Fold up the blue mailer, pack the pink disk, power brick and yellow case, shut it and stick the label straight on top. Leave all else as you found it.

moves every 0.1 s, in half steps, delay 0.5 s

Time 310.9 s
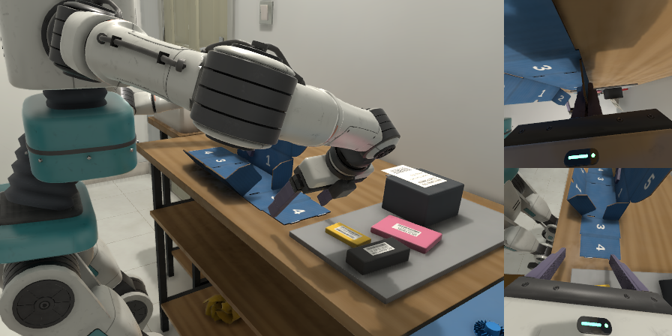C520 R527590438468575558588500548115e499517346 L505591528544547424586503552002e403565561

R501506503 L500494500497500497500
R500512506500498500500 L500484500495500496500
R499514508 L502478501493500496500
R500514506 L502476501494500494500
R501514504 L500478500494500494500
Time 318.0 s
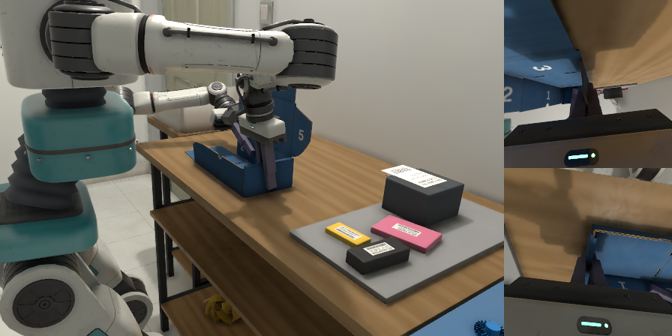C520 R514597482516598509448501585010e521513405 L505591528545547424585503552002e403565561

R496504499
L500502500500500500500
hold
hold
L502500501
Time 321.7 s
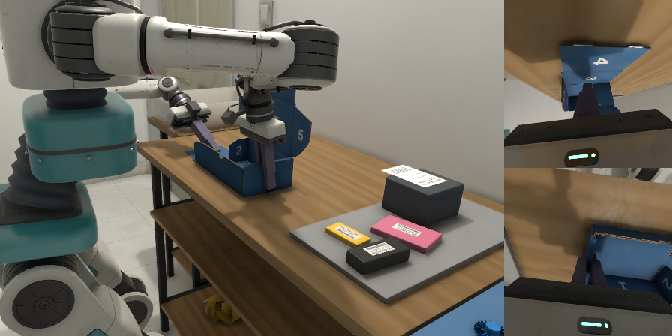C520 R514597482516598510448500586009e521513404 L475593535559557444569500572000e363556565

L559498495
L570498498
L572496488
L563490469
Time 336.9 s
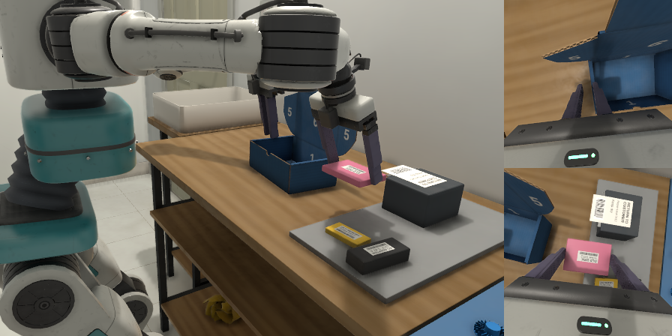C520 R555574455532593519553499415109e515506369 L517580537517598507544499410024e440535562

R462504599 L481458549498584499500
R474512569 L493462552500586500500
R486520540 L507464553501586498500e491462514
R497516516 L528472549501588498500
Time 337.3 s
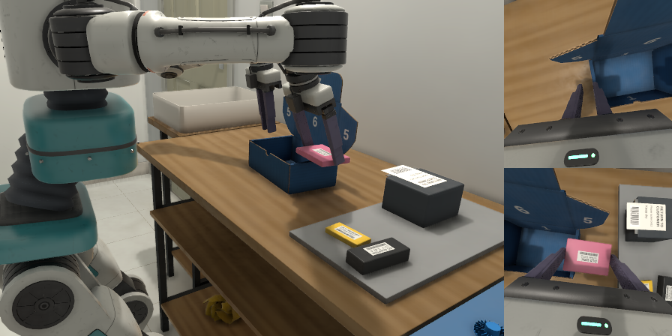C520 R543574482533593516544500410109e521506396 L515575539516598506536500407025e439532564

R499506504 L542480544501586498500
L547488535501580498500
L547490531501572498500
L537492523501554498500
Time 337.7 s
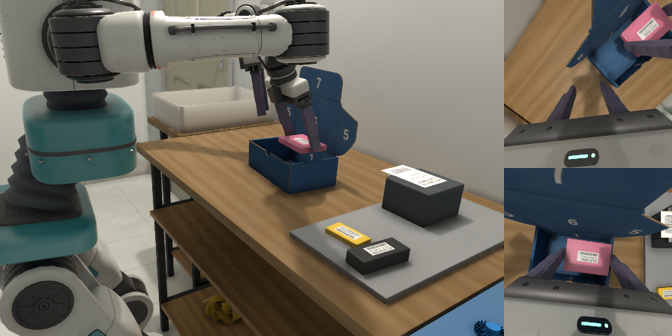C520 R535575503533593516544500410109e519506417 L511565549518598495477499403060e432527572

L518496510503528497500
hold
R500498500500502500500
hold
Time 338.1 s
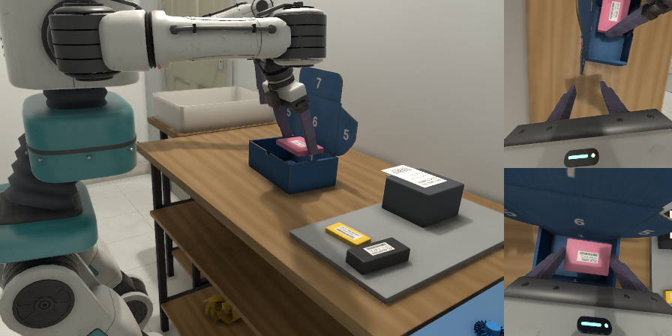C520 R534578505533593517545500410109e519507419 L519560559512598483424499435060e439518568

hold
R498544499
R496584501
R496586499
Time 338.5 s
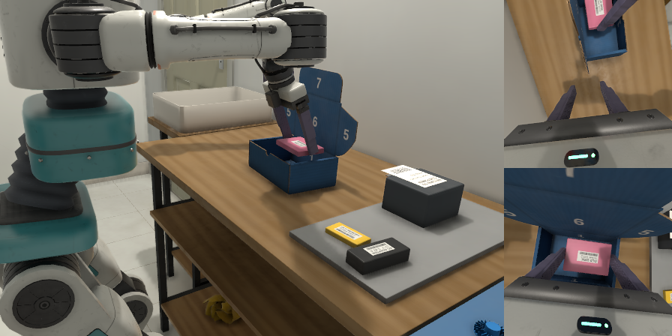C520 R534578505533593517545500411109e519507419 L523559562509598481410500457060e446513562

R500562500
R500542500
R498530499500500500510
R500514500500500500507
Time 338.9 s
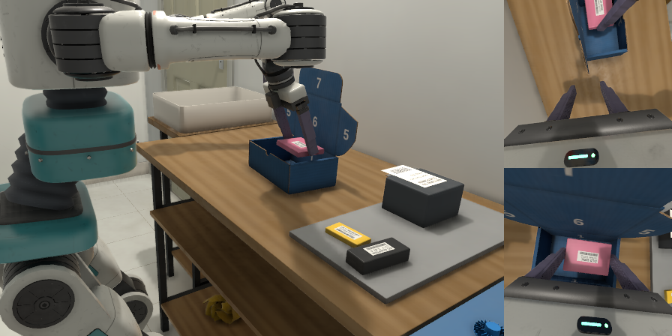C520 R534581505533593517544500410109e519508420 L523559562510598481410501456060e446513563

R500504500
hold
hold
hold
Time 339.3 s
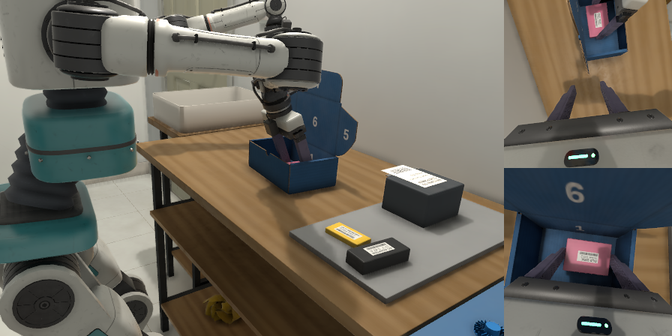C520 R534596505533593517544500410109e518517421 L524559562510598482410500456060e446513563

hold
hold
R497456501
R492412504
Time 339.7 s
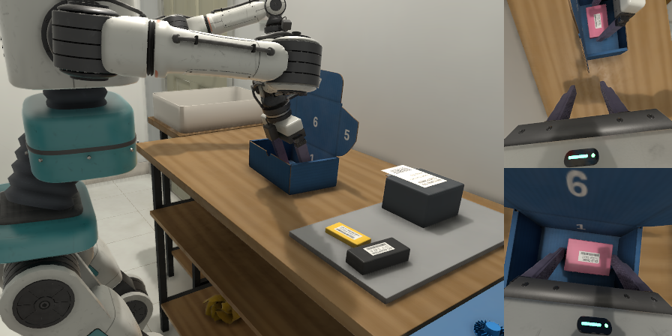C520 R534598505533593517544500410116e518518421 L524559562510598482410500456060e446513563

R490394503
R496404494
R515432455 L502500501
R535464410
R549486386
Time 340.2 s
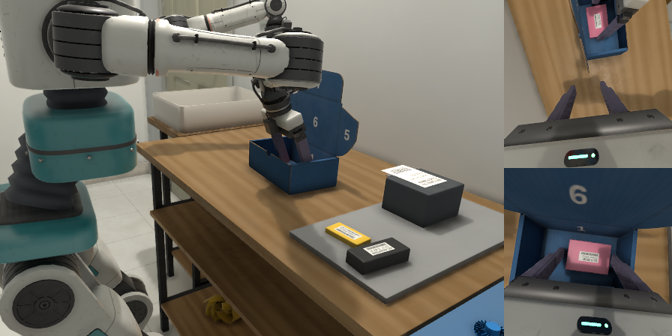C520 R534591505534593517544501410116e518516421 L524559562509598481410500456060e446513563

R554494383498500499460e503490385
R551498382498500499460
R543498379499500502460
R534498376499500502460
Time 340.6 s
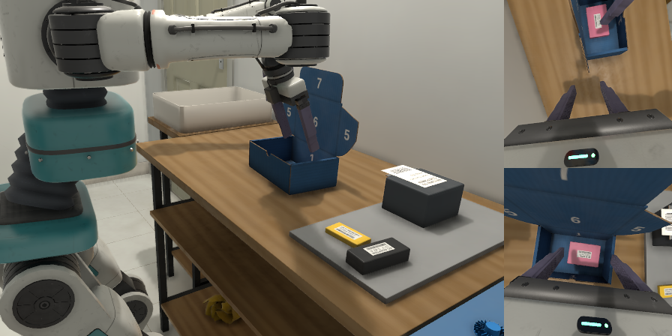C520 R535574499534593517544500410116e520506416 L524559562510598481410500456060e446513562

R525498376498500499480
R522498374498498499500
R520498374e442500392
R518498373
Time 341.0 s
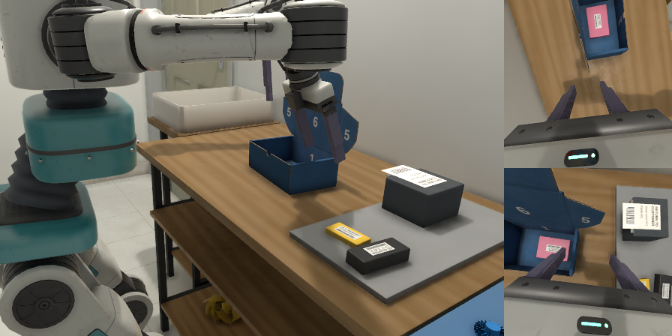C520 R546572473534593517544500410098e520504390 L524559562510598481410500456060e446513562

R518496373
R518498373
R518504377500498500500
R518518398
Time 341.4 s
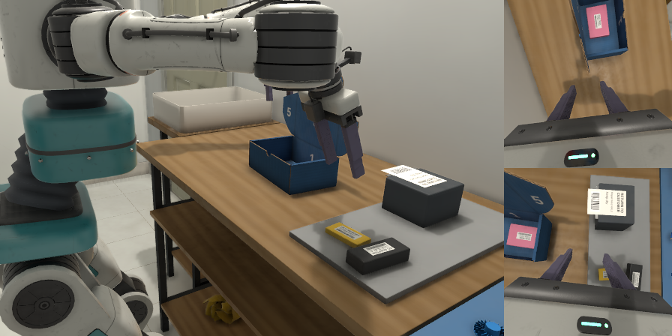C520 R551572445534593517545500411076e512506364 L524559562510598481410500456060e446513562

R517534425
R514538454497500501500
R510534476
R506520489
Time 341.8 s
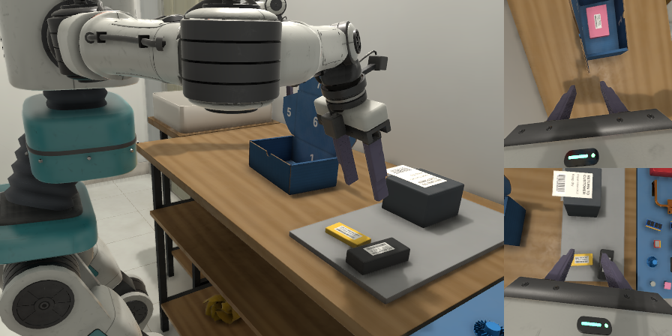C520 R555571418534593518545500411067e496508343 L524559562510598481410500456060e446513562

hold
hold
hold
R499532502
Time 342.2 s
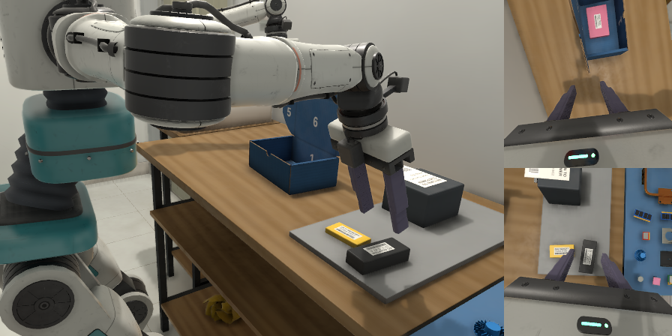C520 R558578403533593518546500411067e486510335 L524559562510598481410500456060e446513562

R499562504
R499562502500502500500
R499542502
R500522500
hold
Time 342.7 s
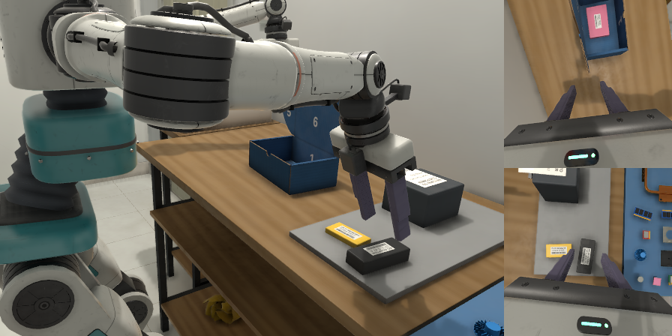C520 R558580402533593517546500411067e486510335 L524559562510598481410500456060e446513562

hold
R500500500500500500466
hold
hold
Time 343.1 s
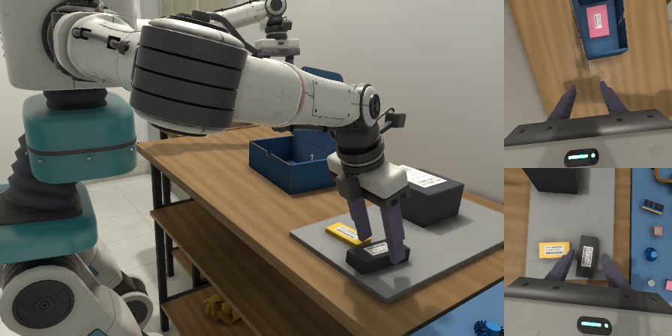C520 R558591403533593517545500411067e488511336 L524559562509598482410500456060e446513562

hold
hold
hold
hold
hold
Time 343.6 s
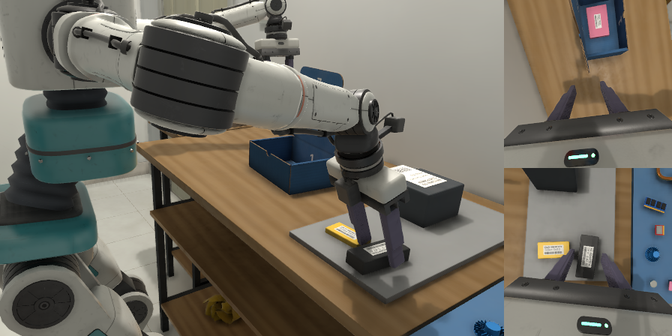C520 R558592403533593517545500411065e488511336 L524559562510598481410500456060e446513562

R499448508
R494402523
R481410563
R470446600e548484538 Le502500501
R466468617e564482553
R464476619e569486566
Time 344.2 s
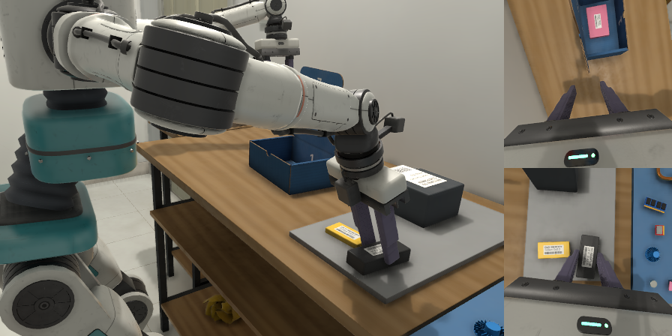C520 R558592403533593517545500411045e488511336 L524559562510598481410500456060e446513562

R461484620e569486578
R463486621
R465486621
R465488621
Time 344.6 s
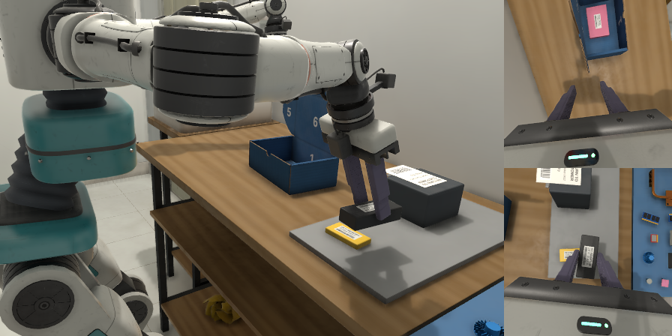C520 R554576415533593517545500411045e493509340 L524559562510598482410500456060e446513562

R465494621
R467498622e537490620
R467498622e527490621
R467498622e516496622
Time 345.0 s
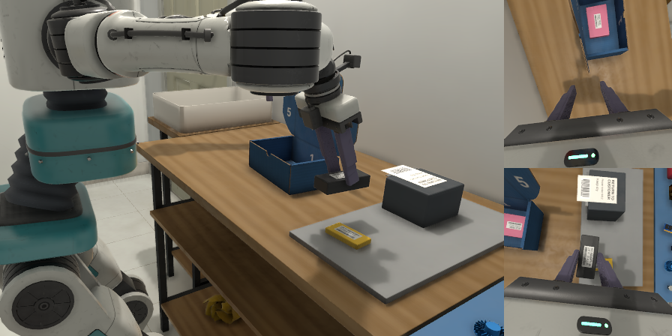C520 R547572441533593516545499411045e508506357 L524560562509598482410500456060e446514562

R467498622503500499500e504498624
R467498622
R465500621
R466500617
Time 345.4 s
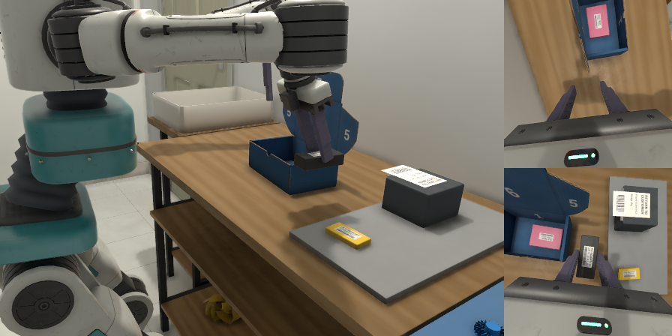C520 R540571468533593516545500411045e519504382 L524559562509598482410500456060e446513562

R472500607
R478502590
R486512561
R495520532
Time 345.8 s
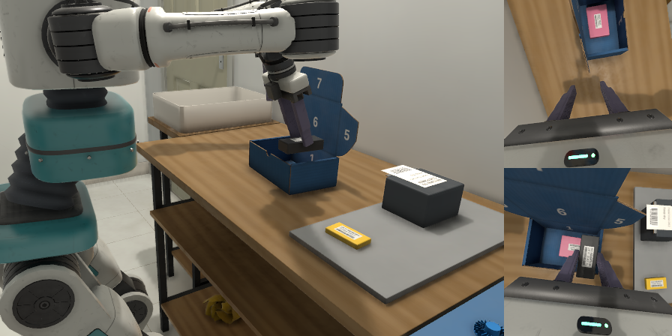C520 R532571495533593516545500410045e520503410 L524559562509598482410500456060e446513562

R500514513
hold
hold
hold
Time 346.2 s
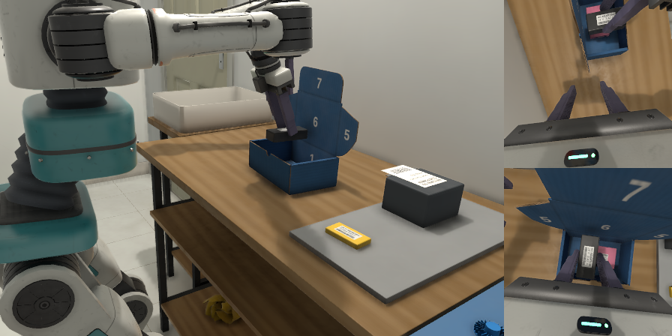C520 R526571518533593516545500410045e514504433 L524559562509598482410500456060e446513562

R500542500
R499584502
R499586502
R499562502
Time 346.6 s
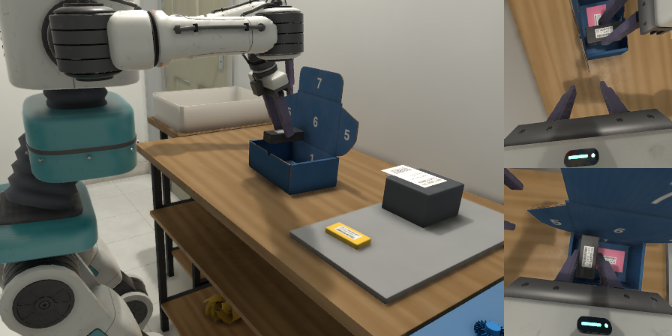C520 R525574523533593517545500411045e512506437 L524559562509598482410500456060e446513562

R498542499
R499528497500500500510
R500514500500500500506
hold
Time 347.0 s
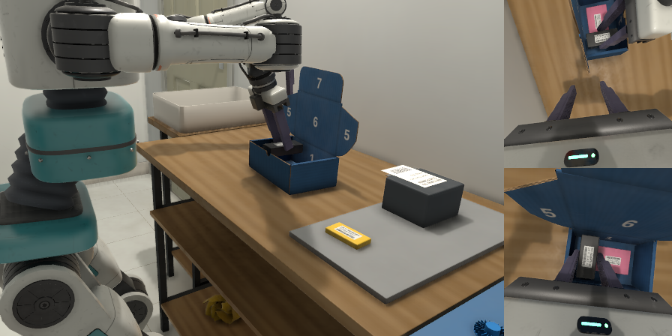C520 R525586523533593517545500411045e512511438 L524559562509598481410500456060e446513562

hold
hold
hold
hold
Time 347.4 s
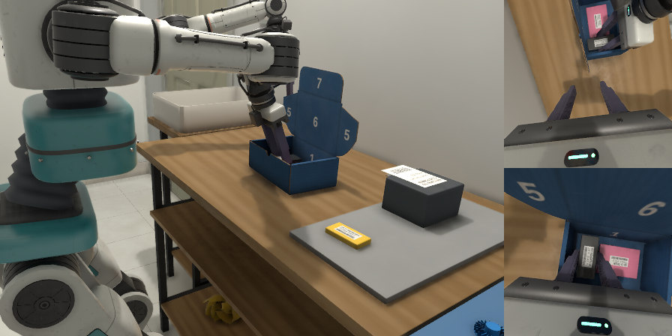C520 R525595523533593517545500411045e511517438 L524559562509598482410500456060e446513562

hold
R494464498
R492426493
R499404478
R509408461
R528438429e530458430
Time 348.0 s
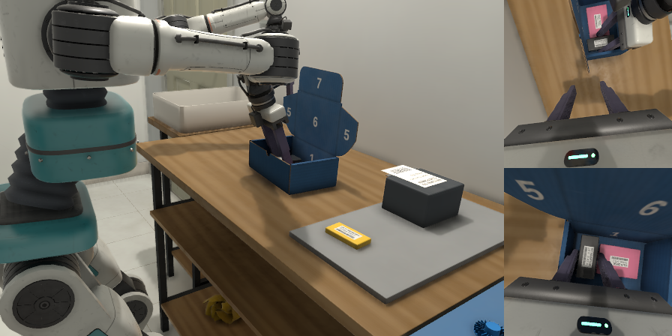C520 R525595523533593517545500411051e511517439 L524559562510598481410500456060e446513562

R546474402499500502524e535476402
R554494390
R555500388500502500500
R555500388498512499500
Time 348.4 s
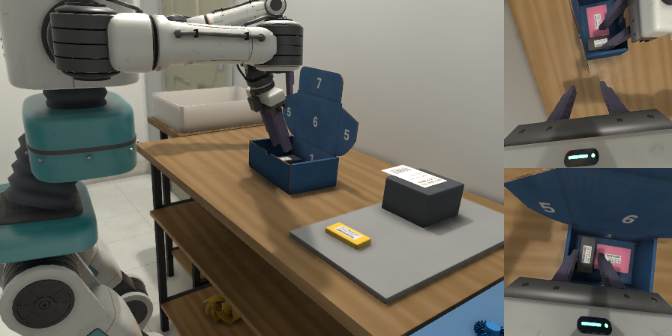C520 R524581521534593517545500411051e513510436 L524559562510598481410500456060e446513562

R555500388497524501500
R549500388497542501500
R541500385498558499500e495490439
R528500381498564499500
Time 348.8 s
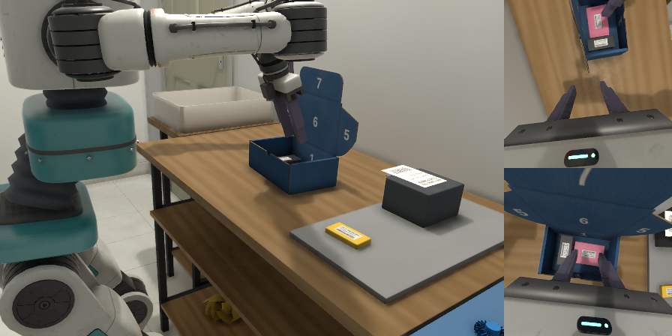C520 R533573502533593517545501411056e520504416 L524559562509598481410500456060e446513562

R516502379500566500500
R506506375500566500500
R504506377497566501500
R501506378497566501500
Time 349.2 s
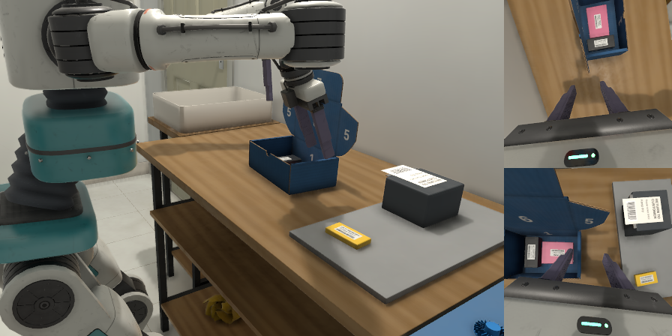C520 R544573477536593511528501404075e521505395 L524559562510598481410500456060e446513562

R502512382497566501500
R507526405497566501500e487508464
R510536434497562501500e497510490
R509538461498542499500e501512503
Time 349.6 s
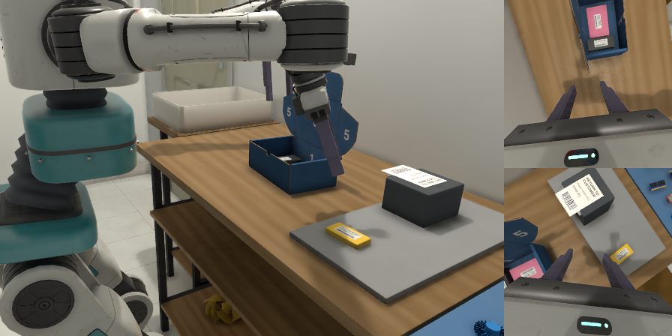C520 R548573450537593493479501402075e518504380 L524559562510598481410500456060e446513562

R508534477498522499500
R506518489
hold
R500500500500500500500
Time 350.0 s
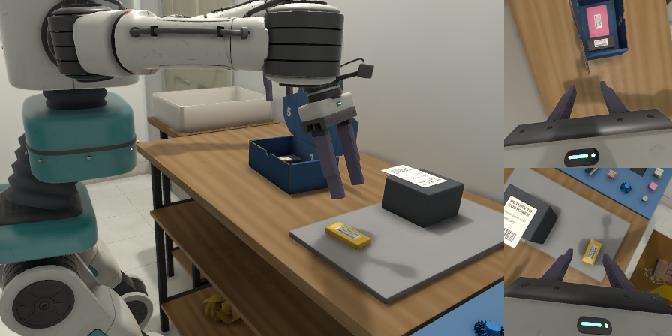C520 R549576426528593476435500424075e515506369 L524559562510598481410501456060e446513562

hold
R499502502
R498510512
R495522520500498500500
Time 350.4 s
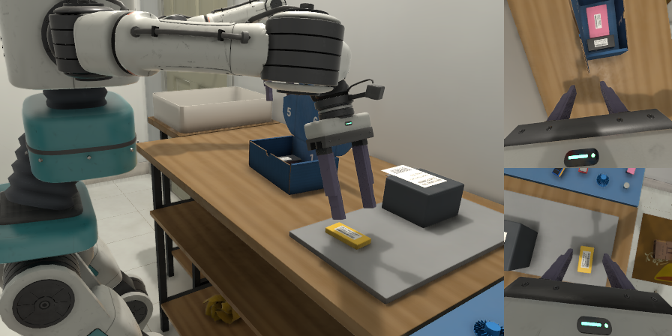C520 R550583420522593470420500440075e515508369 L524559562509598482410500456060e446513562

R495538513
R499550504
R500548500
R500536500
R500518500
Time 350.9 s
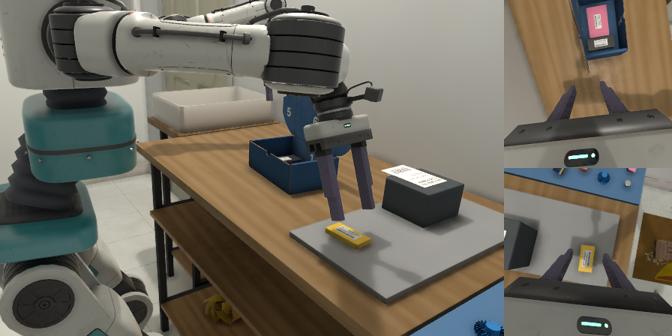C520 R550585421522593470420500440075e515509370 L524559562510598482410500456060e446513562

hold
hold
R500498500500500500460
R500500500500500500460
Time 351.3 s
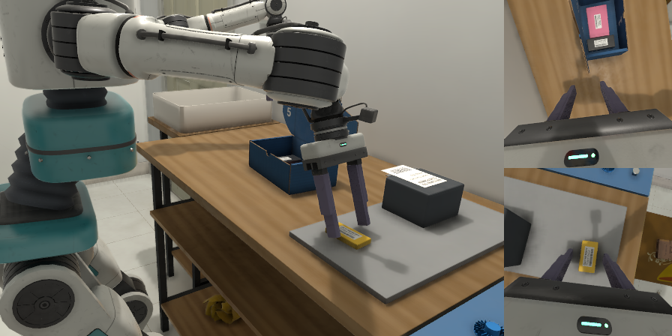C520 R550594422522593470420499439075e516513372 L524559562509598482410500456060e446513562

R500500500500500500460
R500500500500500500466
hold
hold
hold
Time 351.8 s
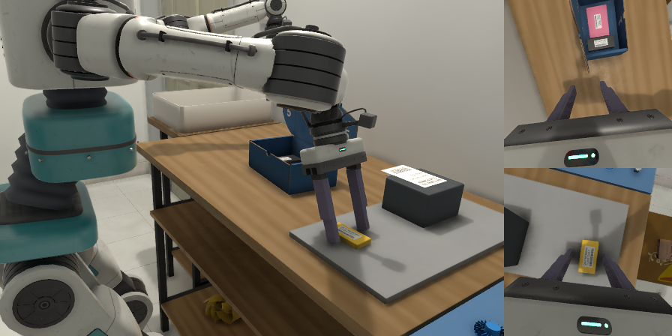C520 R549596422522593470420500439075e516514372 L524559562510598481410500456060e446513562

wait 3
R499452504500496500500
R497410516500486500500
R490412547500458500500
R484440579500428500500e504468512
R480460597500412500500e507472523
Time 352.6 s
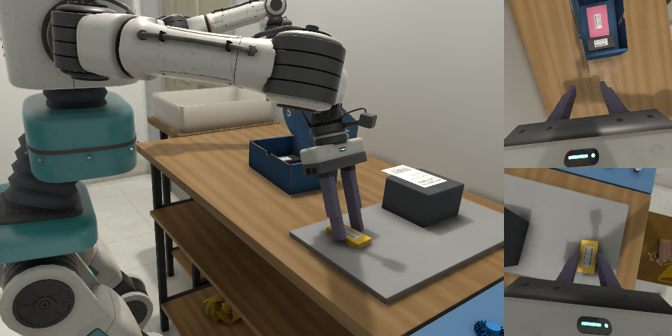C520 R549596422523593470420500439041e516514372 L524559562509598481410500456060e446513562

R477472604500410500500
R478482609500410500500
R477490611501410503500
R480494609501412503500
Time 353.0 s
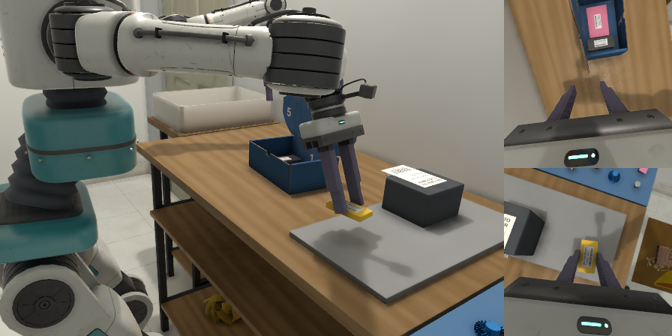C520 R549582427527593474431500428041e516509372 L524559562510598482410500456060e446513562

R480498609502420501500e509496541
R479500611503450499500
R479500611
R480500609500498500500
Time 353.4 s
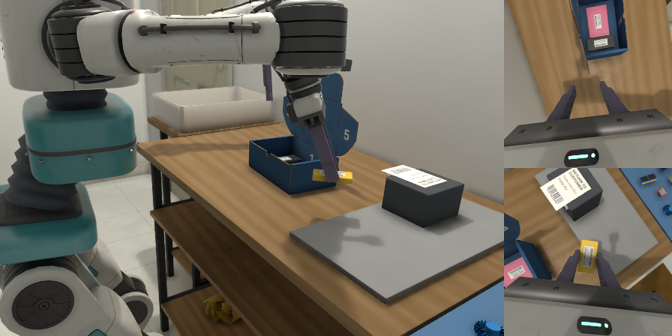C520 R544575449538593496491499400041e518505377 L524559562509598481410500456060e446513562

R481500606
R483502594
R487506576
R494514549
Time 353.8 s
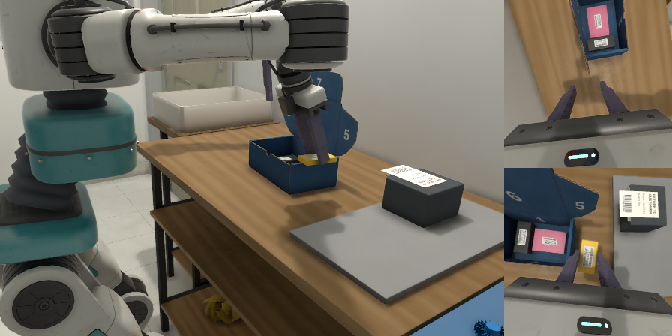C520 R540574474534593516544500410041e520504388 L524559562510598482410501456060e446513562

R498520525
R499514508
R501504503
hold
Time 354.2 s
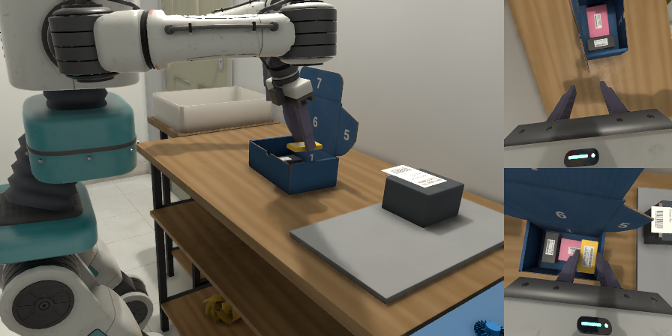C520 R535574497533593516545499411041e520505411 L524559562509598482410500456060e446513562

R500500500
R500506500
R500536500
R500566500e499528504
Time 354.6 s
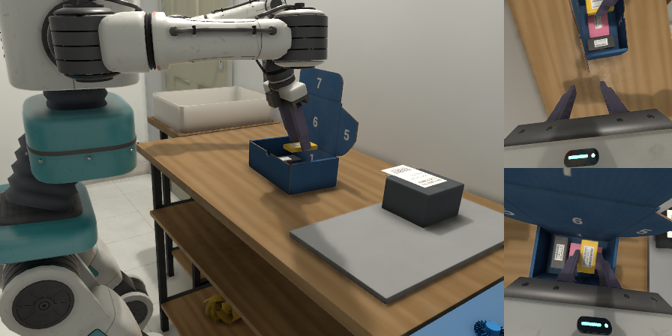C520 R535578504533593516545500411041e519507418 L524559562509598482410500456060e446513562

R500568500e498526506
R500552500
R498536499
R498524499500500500513
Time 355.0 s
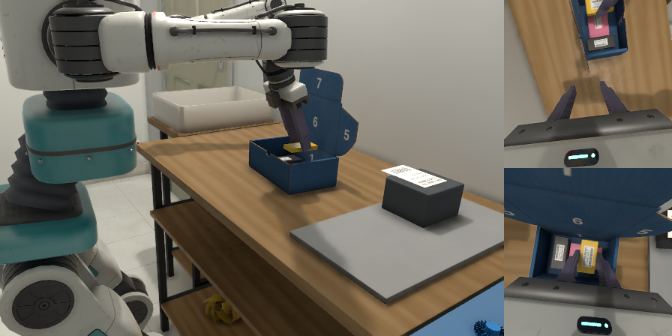C520 R535578504533593517545500411041e519507418 L524559562510598481410500456060e446513562

R500512500
hold
hold
hold
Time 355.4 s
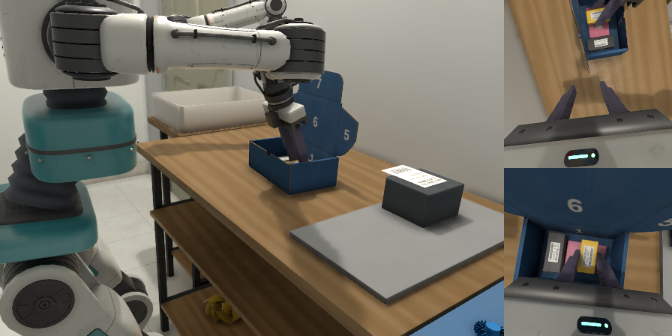C520 R535591504533593516545500411041e519513419 L524559562509598482410500456060e446513562

hold
hold
hold
R497460497
